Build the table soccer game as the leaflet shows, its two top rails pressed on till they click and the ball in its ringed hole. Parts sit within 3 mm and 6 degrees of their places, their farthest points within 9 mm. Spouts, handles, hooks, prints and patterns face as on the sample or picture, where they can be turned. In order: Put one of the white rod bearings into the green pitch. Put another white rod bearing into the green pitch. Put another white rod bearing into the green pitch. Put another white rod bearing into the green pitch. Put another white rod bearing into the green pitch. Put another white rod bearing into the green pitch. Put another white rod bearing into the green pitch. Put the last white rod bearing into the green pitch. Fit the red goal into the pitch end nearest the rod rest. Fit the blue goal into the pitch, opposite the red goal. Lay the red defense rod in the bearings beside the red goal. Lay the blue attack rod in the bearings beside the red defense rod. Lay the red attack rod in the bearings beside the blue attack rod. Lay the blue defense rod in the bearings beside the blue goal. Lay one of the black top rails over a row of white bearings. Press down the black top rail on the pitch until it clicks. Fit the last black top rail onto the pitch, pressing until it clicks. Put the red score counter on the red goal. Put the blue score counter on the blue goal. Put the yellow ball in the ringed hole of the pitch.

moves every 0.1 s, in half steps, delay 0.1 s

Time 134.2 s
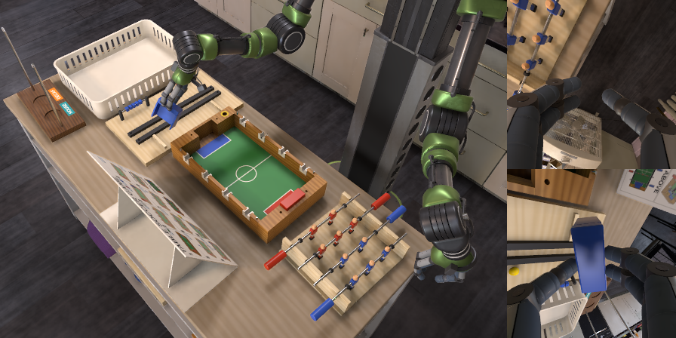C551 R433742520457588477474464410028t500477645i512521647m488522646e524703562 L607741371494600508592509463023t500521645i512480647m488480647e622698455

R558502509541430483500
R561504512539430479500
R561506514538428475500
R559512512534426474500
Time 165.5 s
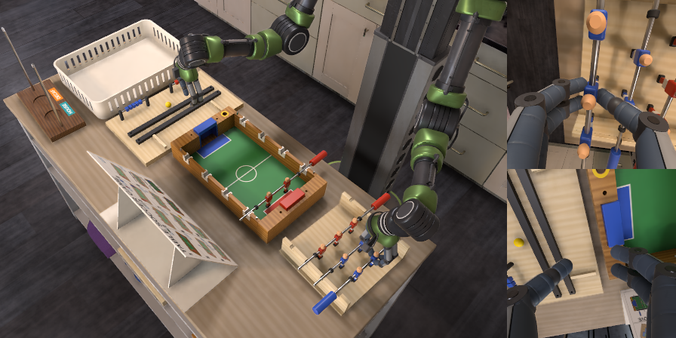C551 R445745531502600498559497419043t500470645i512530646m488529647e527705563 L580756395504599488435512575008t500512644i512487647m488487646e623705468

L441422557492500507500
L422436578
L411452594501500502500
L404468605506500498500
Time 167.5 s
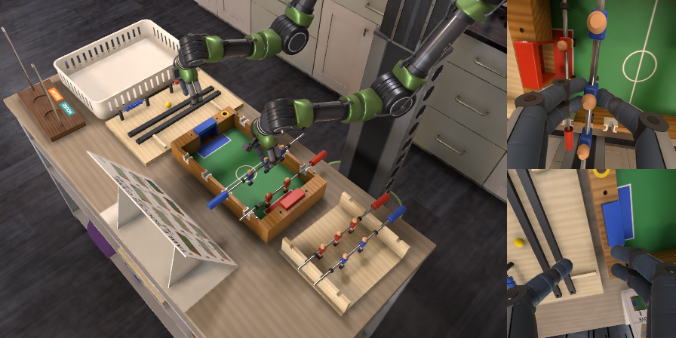C551 R445745531502600498559497419043t500470645i512530646m488529647e527705563 L505760473508599493432511573008t500512645i512487647m488487646e595703491

L469578535
L482550521
L493526511501498502500
hold
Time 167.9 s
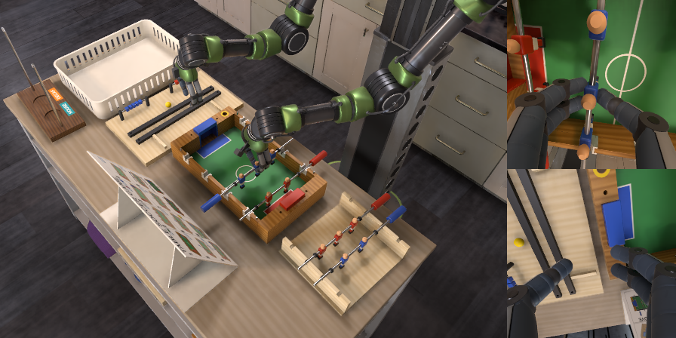C551 R445745531502600498559497419043t500470645i512530646m488529647e527705563 L501768477507599493432510572008t500512645i512487647m488487646e592702492

hold
hold
hold
hold
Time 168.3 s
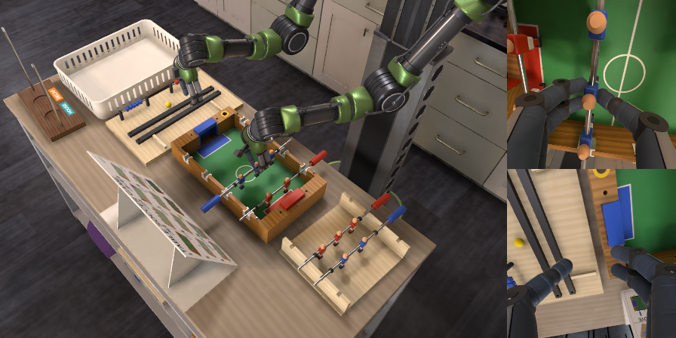C551 R445745531502600498559497419043t500470645i512530646m488529647e527705563 L501769477507599493431510572008t500512645i512487647m488487646e592701492

hold
L504498499
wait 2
L504498501495500504500
L503500503486500509500
L504504505484502509500
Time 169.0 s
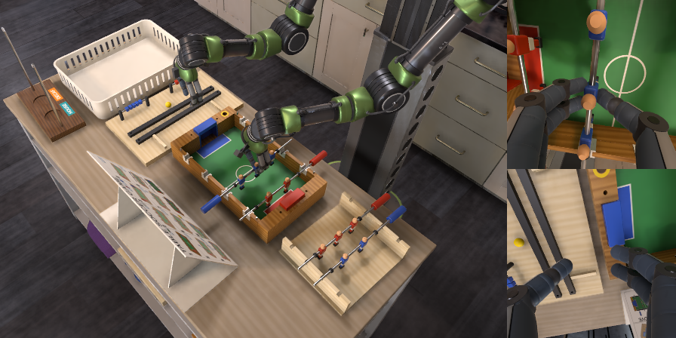C551 R445745531502600498559497419043t500470645i512530646m488529647e527705563 L501769477506599491431511572008t500512645i512487647m488487646e593702493

L503508503t500477489i500522489m500520491
L503510501
L504512499
L504512499
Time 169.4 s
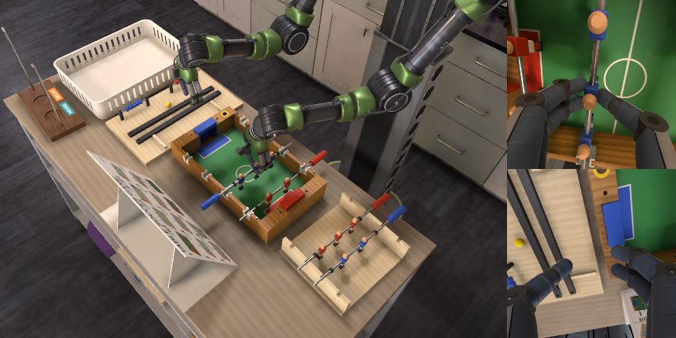C551 R445745531502600498559497419043t500470645i512530646m488529647e527705563 L501771477503599486431512572008t500513645i512487646m488487646e595703494

L504512501
L503512501
L503512501
L503512501
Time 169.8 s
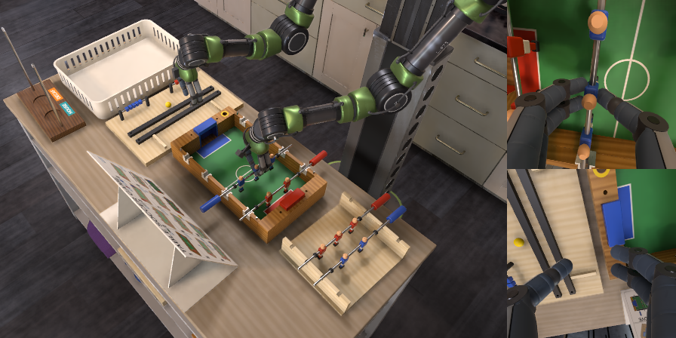C551 R445745531502600498559497419043t500470645i512530646m488529647e527705563 L501774477503599486431512572008t500513645i512487646m488487646e595703494

L502512499
L502510499
hold
hold
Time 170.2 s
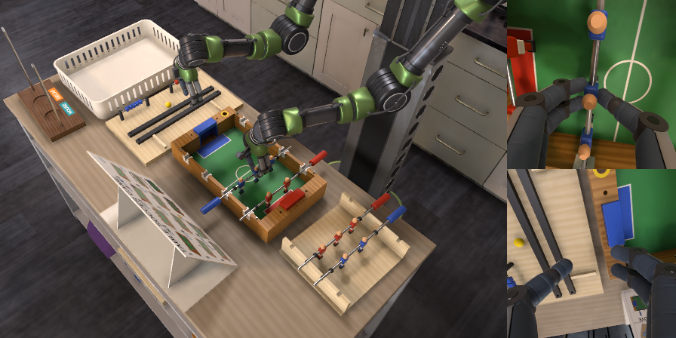C551 R445745531502600498559497419043t500470645i512530646m488529647e527705563 L501776477503599486431512572008t500513645i512487646m488487646e594703494

L504500501
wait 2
Lt500483493i500516493m500514495
Lt500495498i500505498m500504498
Lt500501500i500499500m500499500
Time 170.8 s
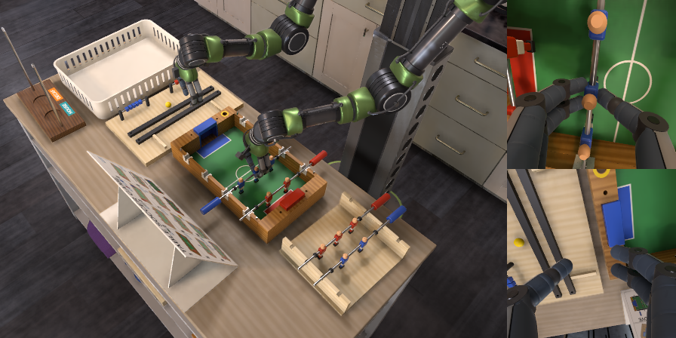C551 R445745531502600498559497419043t500470645i512530646m488529647e527705563 L501776477503599486431512572009t500513645i512487647m488487646e594703494

Lt500502500i500498500m500498500
Lt500503500i500497500m500497500
Lt500504500i500496500m500496500
L502500499t500505500i500496500m500496500
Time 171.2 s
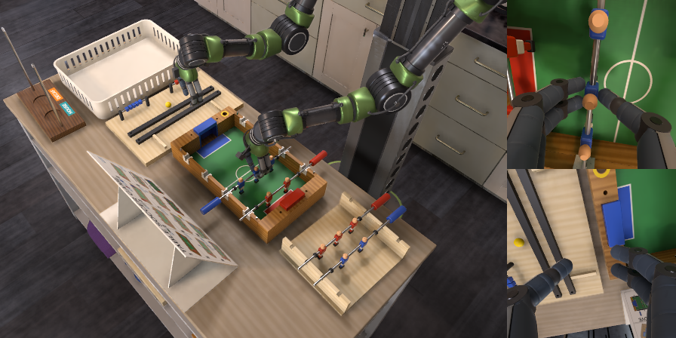C551 R445745531502600498559497419043t500470645i512530646m488529647e527705563 L501776477503599486431512572016t500517645i512484647m488484646e594703494

hold
Li500498500
hold
L503496501
L503486501
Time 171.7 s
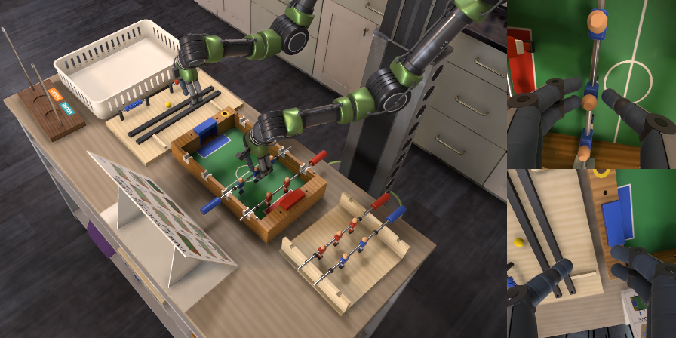C551 R445745531502600498559497419043t500470645i512530646m488529647e527705563 L501776477503599486431512572023t500521645i512480647m488481646e594703494

L504472501
L504450499
L507432496
L518426484
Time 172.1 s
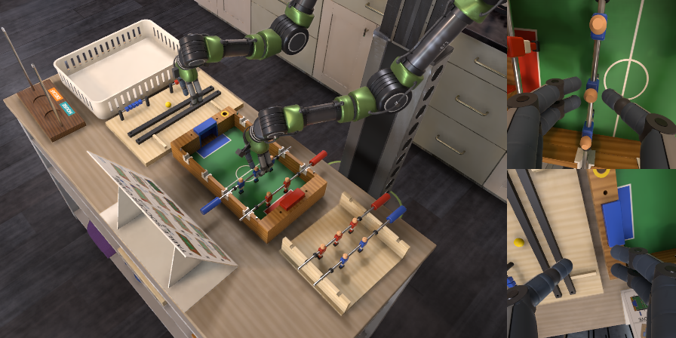C551 R445745531502600498559497419043t500470645i512530646m488529647e527705563 L501769477503599486431512572023t500521645i512480647m488481646e596704494

L538430467501502497500
L563446442501504497500
L587462419503506497500
L605476403503506497500
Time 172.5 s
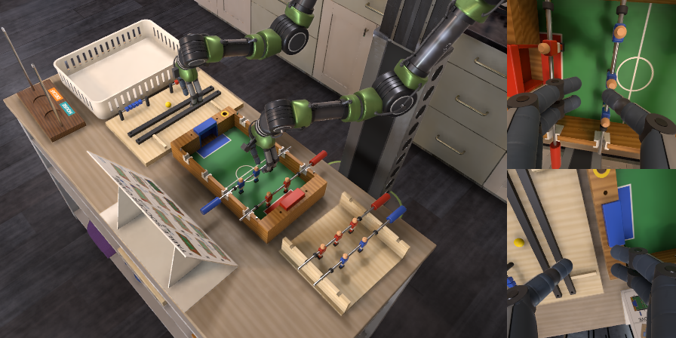C551 R445745531502600498559497419043t500470645i512530646m488529647e527705563 L511759467503599487433512573023t500521645i512480647m488481646e601706492

L613482394503506497500
L616486393503504497500
L618492392503504497500
L616502391503502497500
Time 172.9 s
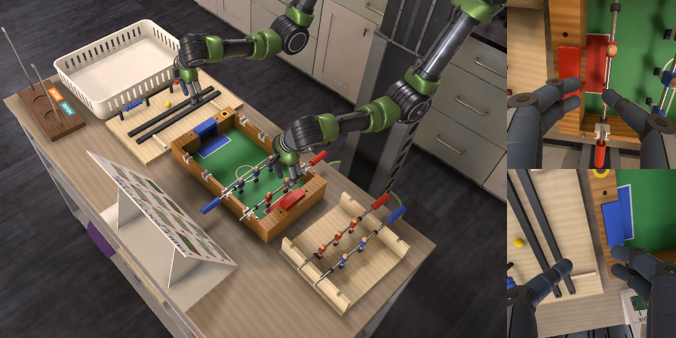C551 R445745531502600498559497419043t500470645i512530646m488529647e527705563 L527758452504599488435511575023t500521645i512480647m488481646e611709489

L616512391503502497500
L616522391503500497500
L616526392
L611528396503498497500
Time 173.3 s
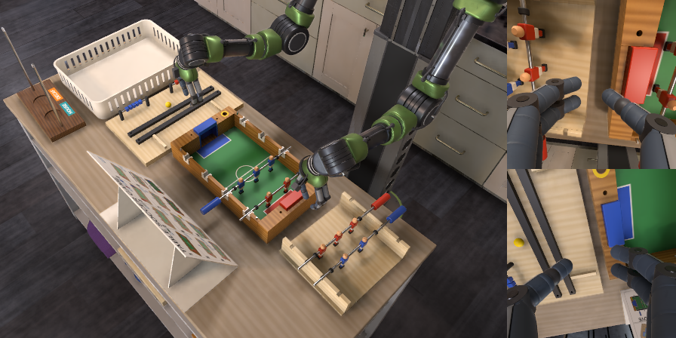C551 R445745531502600498559497419043t500470645i512530646m488529647e527705563 L548761432505599491435510576023t500521645i512480647m488481646e617710485

L604526405
L584520422
L562514446
L536506469
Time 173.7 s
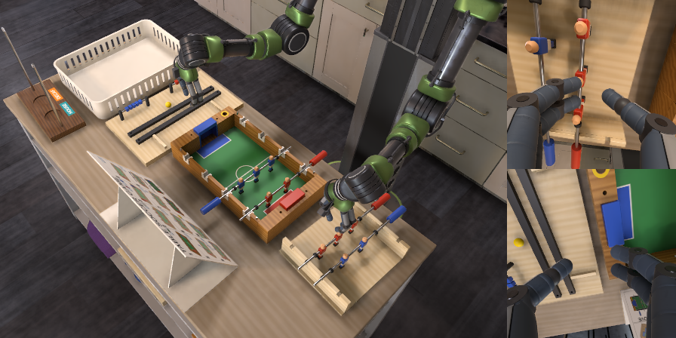C551 R445745531502600498559497419043t500470645i512530646m488529647e527705563 L560764420506600492435510575023t500521645i512480647m488481646e620709481

hold
hold
hold
hold
hold
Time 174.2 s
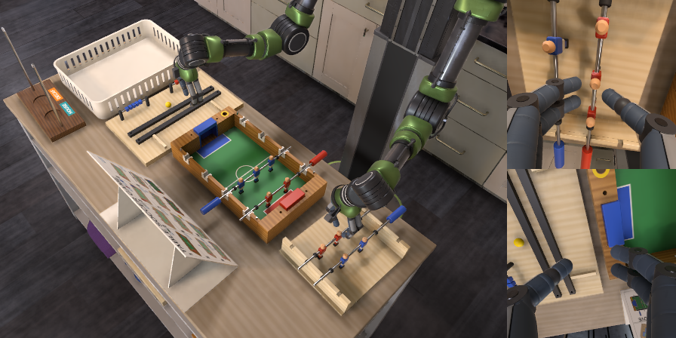C551 R445745531502600498559497419043t500470645i512530646m488529647e527705563 L562765418506599492435511575023t500521645i512480647m488481646e620709480

L501500502
L499500503
hold
hold
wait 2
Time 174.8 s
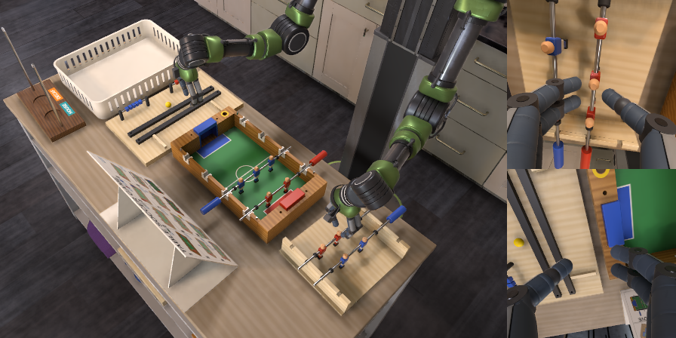C551 R445745531502600498559497419043t500470645i512530646m488529647e527705563 L562765418506599492435511575023t500521645i512480647m488481646e620709480

L503504501502500499500
L503512503
L503524503
L503536501
L503542501
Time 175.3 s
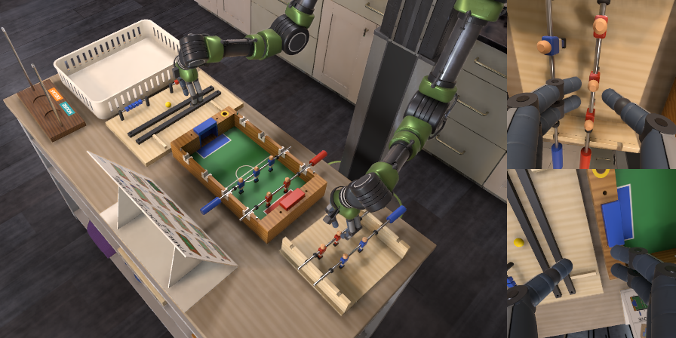C551 R445745531502600498559497419043t500470645i512530646m488529647e527705563 L562768418507599493435510575023t500521645i512480647m488481646e620709480

L503544501
L501538502
L501528502
L501516502
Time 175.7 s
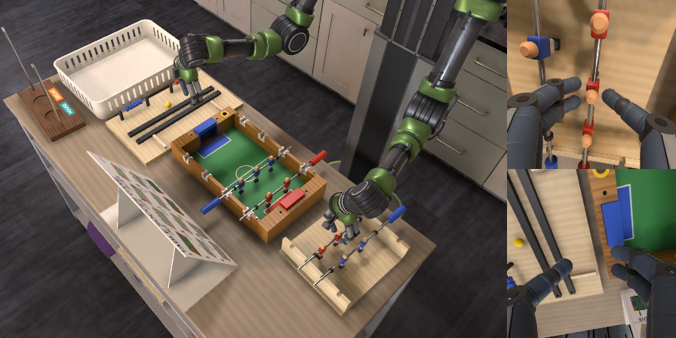C551 R445745531502600498559497419043t500470645i512530646m488529647e527705563 L562775419507599493435510575023t500521645i512480647m488481646e620709480

hold
hold
hold
Lt500496500i500505500m500503500
Lt500495500m500504500
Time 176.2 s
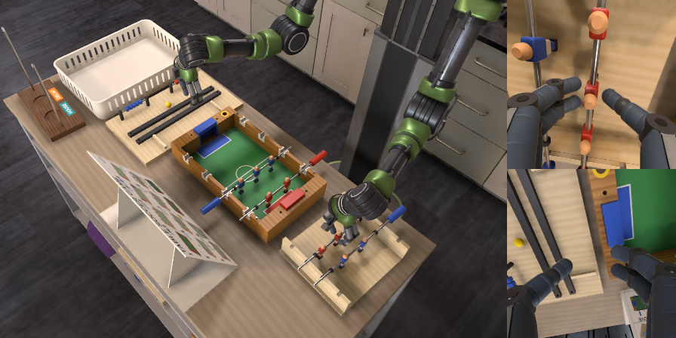C551 R445745531502600498559497419043t500470645i512530646m488529647e527705563 L562776419507599492435510575023t500520645i512480647m488481646e620709480

Li500505500
Lt500495500i500506500m500504501
Lt500495500i500505500m500504500
Lt500499500i500501500m500505500
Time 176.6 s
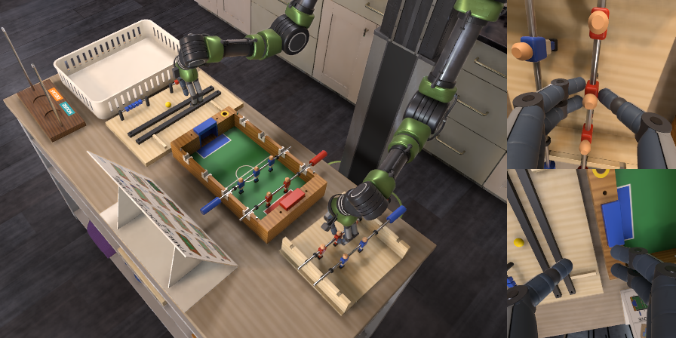C551 R445745531502600498559497419043t500470645i512530646m488529647e527705563 L562776419507599492435510575012t500515646i512486647m488485647e620709480

Lt500499500i500502499m500501500
Lt500489495i500510496m500507497
Lt500479490i500517493m500514494
Lt500474485i500522490m500520491
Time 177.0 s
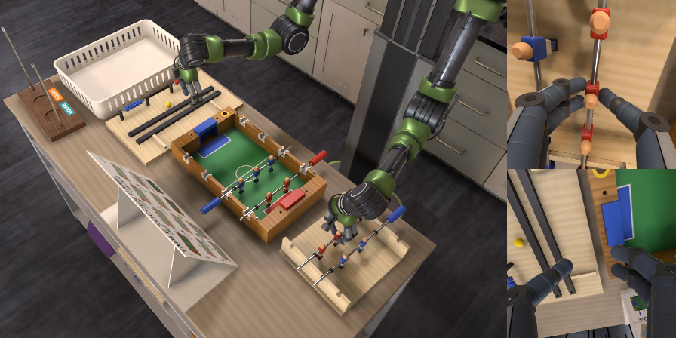C551 R445745531502600498559497419043t500470645i512530646m488529647e527705563 L562776419507599493435510575009t500513645i512487647m488487646e620709480

L502496499t500475486
L503488501t500476487
L503474501
L503454501
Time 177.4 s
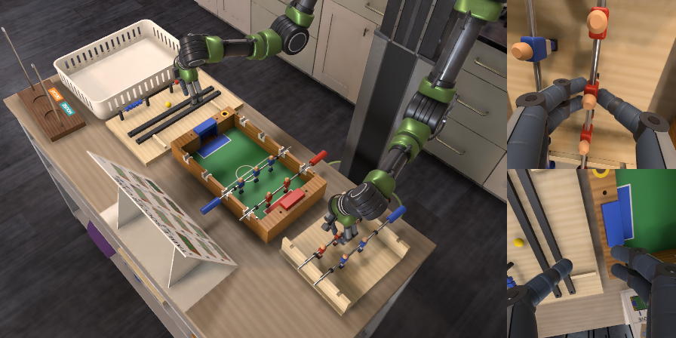C551 R445745531502600498559497419043t500470645i512530646m488529647e527705563 L562775418507599492435510575008t500512644i512487647m488487646e620709480

L501434502
L492420509
L480412521502502499500
L457412543
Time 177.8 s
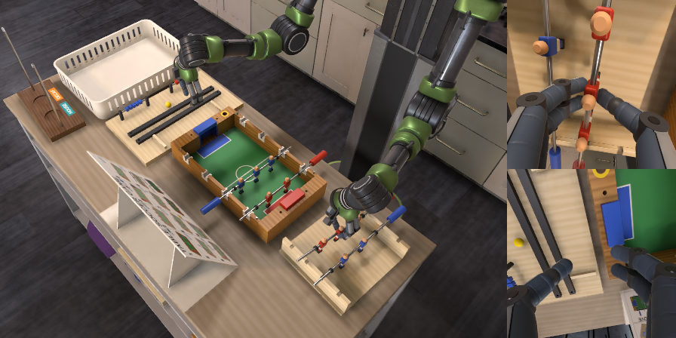C551 R445745531502600498559497419043t500470645i512530646m488529647e527705563 L562765419506599492435510575008t500512644i512488647m488487647e620709481

L437416565502502499500
L420422583502504499500t500477488m500521490
L410426592
L406434598502504499500
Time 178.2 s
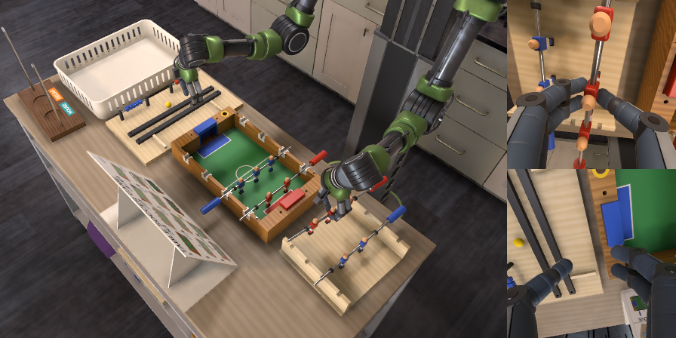C551 R445745531502600498559497419043t500470645i512530646m488529647e527705563 L551752429507600493436510576008t500512644i512488647m488487647e616709483

L400444600
L397458603
L396472606
L394484608
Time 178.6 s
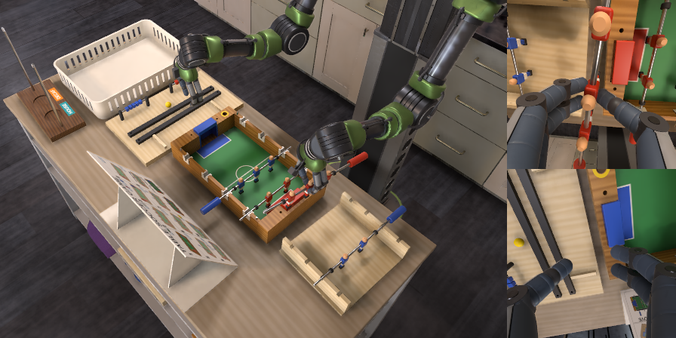C551 R445745531502600498559497419043t500470645i512530646m488529647e527705563 L532743447507600493437510577008t500512644i512488647m488487647e609708485

L393492611
L393500611
L393506611501498502500
L396516608501496502500
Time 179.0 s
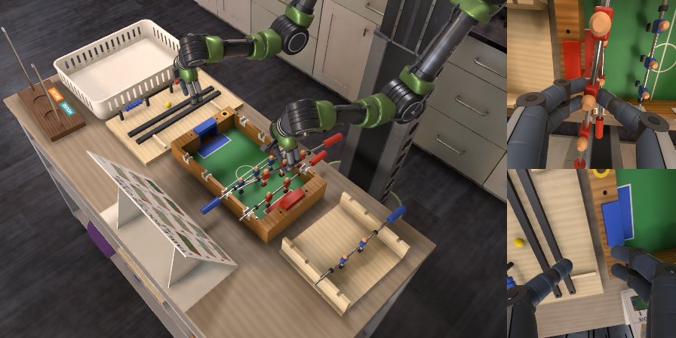C551 R445745531502600498559497419043t500470645i512530646m488529647e527705563 L514743465507599493437510577008t500512644i512488647m488487647e600705489

L398528605501494502500
L399540603501494502500
L402552599501492502500
L408560593501492502500
